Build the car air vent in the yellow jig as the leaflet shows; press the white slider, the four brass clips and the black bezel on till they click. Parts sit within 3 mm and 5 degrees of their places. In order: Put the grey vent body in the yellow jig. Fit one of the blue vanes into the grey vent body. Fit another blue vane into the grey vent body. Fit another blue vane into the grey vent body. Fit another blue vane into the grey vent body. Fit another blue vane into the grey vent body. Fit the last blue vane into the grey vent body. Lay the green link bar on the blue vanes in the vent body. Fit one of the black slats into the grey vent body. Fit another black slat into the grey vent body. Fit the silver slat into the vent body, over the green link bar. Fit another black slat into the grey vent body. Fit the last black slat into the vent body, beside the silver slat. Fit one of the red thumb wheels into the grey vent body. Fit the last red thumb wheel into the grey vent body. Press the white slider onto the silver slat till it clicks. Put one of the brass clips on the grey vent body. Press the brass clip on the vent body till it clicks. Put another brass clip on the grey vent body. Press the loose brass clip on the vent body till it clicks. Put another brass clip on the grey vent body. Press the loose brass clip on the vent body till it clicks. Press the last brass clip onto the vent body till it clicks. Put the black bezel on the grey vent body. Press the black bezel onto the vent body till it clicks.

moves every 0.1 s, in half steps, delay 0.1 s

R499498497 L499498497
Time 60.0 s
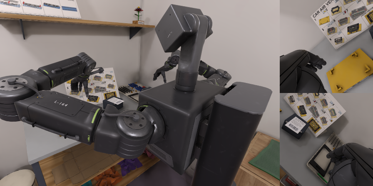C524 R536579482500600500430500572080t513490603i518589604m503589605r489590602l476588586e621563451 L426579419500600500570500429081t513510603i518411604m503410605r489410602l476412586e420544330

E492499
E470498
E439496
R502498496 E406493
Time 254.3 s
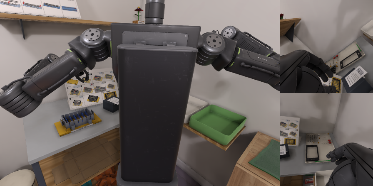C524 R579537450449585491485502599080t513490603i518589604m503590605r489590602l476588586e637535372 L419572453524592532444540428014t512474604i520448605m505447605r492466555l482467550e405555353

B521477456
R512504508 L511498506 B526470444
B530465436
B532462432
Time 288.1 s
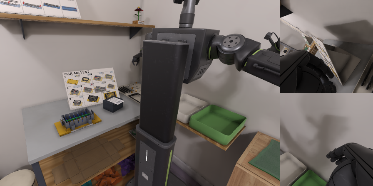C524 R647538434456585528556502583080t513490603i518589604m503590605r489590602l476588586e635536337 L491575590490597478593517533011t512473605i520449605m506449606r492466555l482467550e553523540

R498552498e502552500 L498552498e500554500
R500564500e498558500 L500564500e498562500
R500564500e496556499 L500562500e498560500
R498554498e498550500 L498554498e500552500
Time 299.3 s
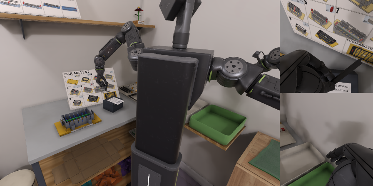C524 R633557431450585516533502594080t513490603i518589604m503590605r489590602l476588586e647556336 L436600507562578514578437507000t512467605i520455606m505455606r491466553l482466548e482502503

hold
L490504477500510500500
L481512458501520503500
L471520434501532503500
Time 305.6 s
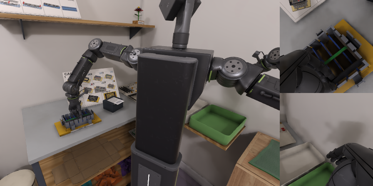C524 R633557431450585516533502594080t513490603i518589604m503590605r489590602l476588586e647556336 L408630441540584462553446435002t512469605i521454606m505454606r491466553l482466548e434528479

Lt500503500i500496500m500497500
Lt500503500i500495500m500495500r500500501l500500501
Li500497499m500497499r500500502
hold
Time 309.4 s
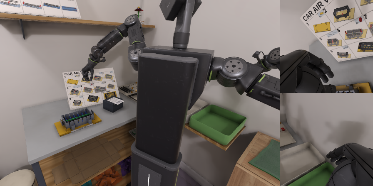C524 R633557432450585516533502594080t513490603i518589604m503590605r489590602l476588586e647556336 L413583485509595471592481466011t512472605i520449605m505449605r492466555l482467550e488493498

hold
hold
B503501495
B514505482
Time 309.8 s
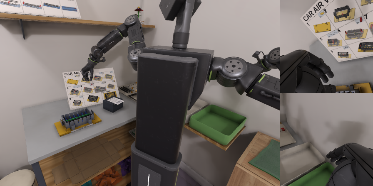C524 R633557431450585516533502594080t513490603i518589604m503590605r489590602l476588586e647556336 L413582485509595471592481466011t512472605i520449605m505449605r492466555l482467550e488493499

B527510464
B539513450
B545515442
B545515441
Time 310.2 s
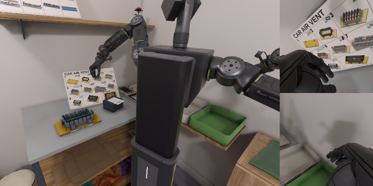C524 R638557431452585521542501591080t513490603i518589604m503590605r489590602l476588586e643555336 L424582506507596471588481457011t512472605i520449605m505449605r492466555l482467550e501493514

B540513447
B530510460
B516505479
hold
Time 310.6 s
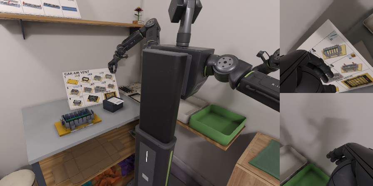C524 R648557435456585528556502583080t513490603i518589604m503590605r489590602l476588586e636556338 L448583542502595469581481444011t512472605i520449605m505449605r492466555l482467550e523493535

hold
hold
hold
hold
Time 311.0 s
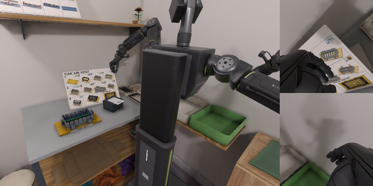C524 R647557432456585529557501582080t513490603i518589604m503590605r489590602l476588586e636556338 L448582542502595470580481443011t512472605i520449605m505449605r492466555l482467550e525493536

hold
hold
L497498496
hold
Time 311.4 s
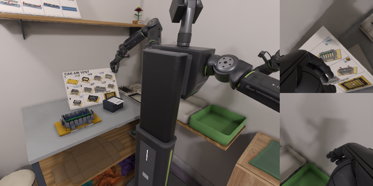C524 R648557434456585528557502582080t513490603i518589604m503590605r489590602l476588586e636556338 L449582543502595470580481443011t512472605i520449605m505449605r492466555l482467550e525493536

hold
hold
L511512509502488500500
L524524521504476502500
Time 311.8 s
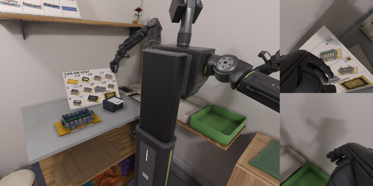C524 R648557433456585528557502582080t513490603i518589604m503590605r489590602l476588586e636556338 L449582543502595470580481443011t512472605i520449605m505449605r492466555l482467550e525493536

L534536530506466503500
L544544538505460505500
L545548540505456505500
L547548540505456505500
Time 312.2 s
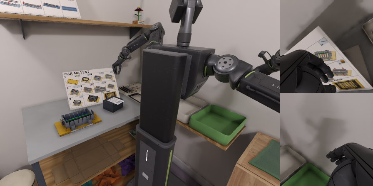C524 R648557433456585528557502582080t513490603i518589604m503590605r489590602l476588586e636556338 L454588547505596473589483457011t512472605i520449605m505449605r492466555l482467550e533501540

L546548538506456503500
L544548538508454503500
L539550539508454503500
L534548538507454505500
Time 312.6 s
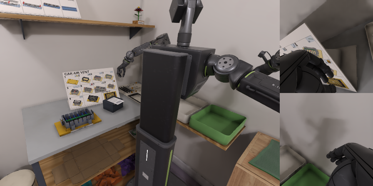C524 R648557434456585528557502582080t513490603i518589604m503590605r489590602l476588586e636556338 L463596555509597478597487481011t512472605i520449605m505449605r492466555l482467550e546519542

L529548540505454505500
L523548541505454505500
L515550542508456503500e496562503
L508552545512458503500
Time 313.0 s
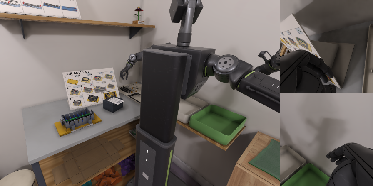C524 R648557433456585528557502582080t513490603i518589604m503590605r489590602l476588586e636556338 L469605563512598484599490511011t512472605i520449605m505449605r492466555l482467550e551537542

L498556550516458504500
L489560555518458504500
L476562560518458504500
L466562560518458504500
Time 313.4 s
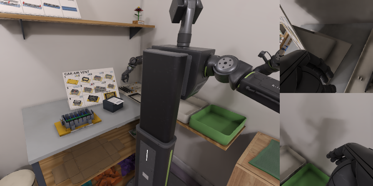C524 R648557433456585528557502582080t513490603i518589604m503590605r489590602l476588586e636556338 L469614571512599494595491531011t512472605i520449605m505449605r492466555l482467550e548544544

L458562561520458504500
L456560561520460504500
L459558557518464502500
L465556556516468502500e405536502
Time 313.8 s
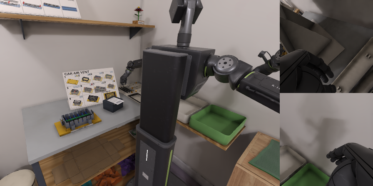C524 R648557434456585528557502582080t513490603i518589604m503590605r489590602l476588586e636556338 L462626583508599507583489555011t512472605i520449605m505449605r492466555l482467550e531557546

L478548548512478501500e420530498
L491538539
L499524524
L501510512
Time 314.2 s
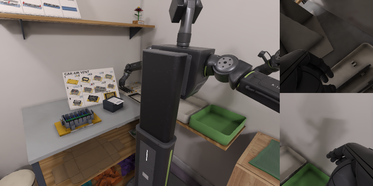C524 R648557434456585528557502582080t513490603i518589604m503590605r489590602l476588586e636556338 L458633590506599513576487564011t512472605i520449605m505449605r492466555l482467550e521561545

hold
hold
hold
hold
hold
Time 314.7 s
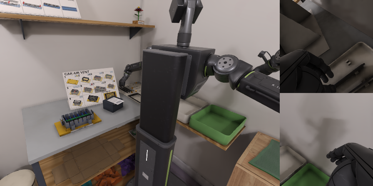C524 R648557434456585528557502582080t513490603i518589604m503590605r489590602l476588586e636556338 L459635592506599514576486564011t512472605i520449605m505449605r492466555l482467550e519562545

L500516500
L500532500
L500542498
L498538498
L498524498
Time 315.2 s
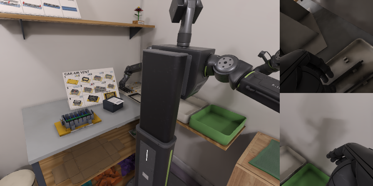C524 R648557434456585528557502582080t513490603i518589604m503590605r489590602l476588586e636556338 L459640592506599514576486564011t512472605i520449605m505449605r492466555l482467550e515566544

hold
L500502498
hold
Lt500496500i499502500m500503500
Lt500494500i499504500m500505500
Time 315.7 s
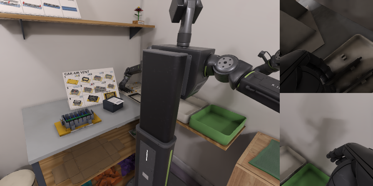C524 R648557434456585528557502582080t513490603i518589604m503590605r489590602l476588586e636556338 L459642592506599514576486564011t512472605i520449605m505449605r492466555l482467550e514567543

Lt500494500i500505500m500505500
Lt500494500i500505500m500505500
Lt500495500i500505500m500501500
Lt500498499i500501500m500502499
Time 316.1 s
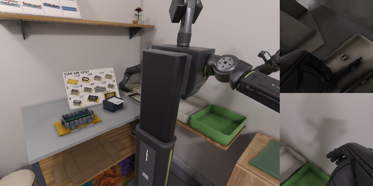C524 R648557434456585528557502582080t513490603i518589604m503590605r489590602l476588586e636556338 L459642592506599514576486564001t512467605i520453605m505453606r492466555l482467550e514567543

Lt501493497i499502499m500504498r500500499l501500499
Lt501490496i499504498m500506497r500500497l501500498
hold
Li499505498m499506497l501500498
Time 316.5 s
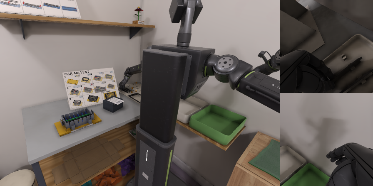C524 R648557434456585528557502582080t513490603i518589604m503590605r489590602l476588586e636556338 L459642592506599514576486564000t512465604i520453606m506453606r492466554l482467549e514567543

Lr500500498l501500498
L500488500t501493498i499504499m499505498r500500498
L500470500t501494498i499503499m500504498r500500498l500500498
L500456498t501495498i499502499r500499498
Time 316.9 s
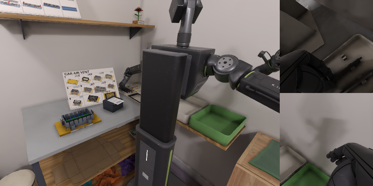C524 R648557434456585528557502582080t513490603i518589604m503590605r489590602l476588586e636556338 L459642592506599514576486564000t512465605i520454605m505453606r492466552l483467547e514567543

L500450498t501496499m500503499l500499499
L498458498i500502499r500499500l500499500
Lt500496499r500500501
Lt500496499l500500501
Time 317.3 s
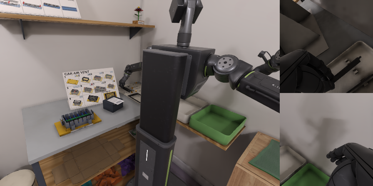C524 R648557434456585528557502582080t513490603i518589604m503590605r489590602l476588586e636556338 L459635592507599514576486564000t513466605i520453605m506454606r492465550l482466545e519563545

Lr500500502l500500501
L500498498t500497499l500500501
Ll500500501
Li499501500
L500496496e504492502
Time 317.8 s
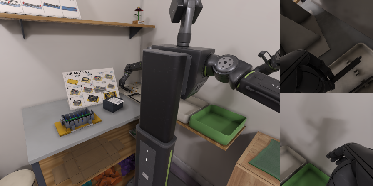C524 R648557434456585528557502582080t513490603i518589604m503590605r489590602l476588586e636556338 L459634592506599514576486564000t512466605i520454605m506454606r492465552l482466547e519562545

L508480487m500502499e528480505
L517462476500502500500i500502499e556468507
L528450471498512500500
L534446472498524498500
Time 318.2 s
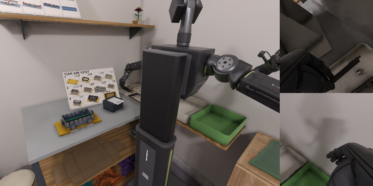C524 R648557434456585528557502582080t513490603i518589604m503590605r489590602l476588586e636556338 L460631591507599514576486563000t512466605i520453606m506454606r492465552l482466547e523560546

L539444475497536496500
L539444477497544494500
L541444477497546494500
L543444479497548494500e562436492
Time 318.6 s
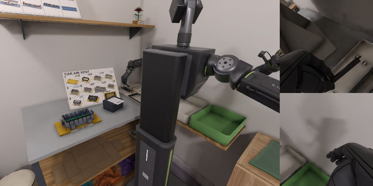C524 R648557434456585528557502582080t513490603i518589604m503590605r489590602l476588586e636556338 L466622587511599512586484549000t512466605i520453605m506454606r492465552l482466547e537552546

L541446479497548496500e554432491
L539448477497548496500
L535454474497548496500
L533460474497548494500
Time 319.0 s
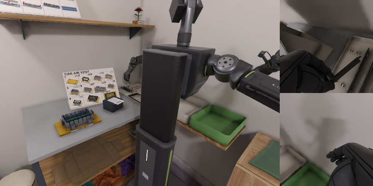C524 R648557433456585528557502582080t513490603i518589604m503590605r489590602l476588586e636556338 L474613583517598507596482523000t512466605i520453605m506454606r492465552l482466547e547540544

L528466473497548494500
L524472471495546491500
L518478468495546491500
L515484464495546491500e489432495
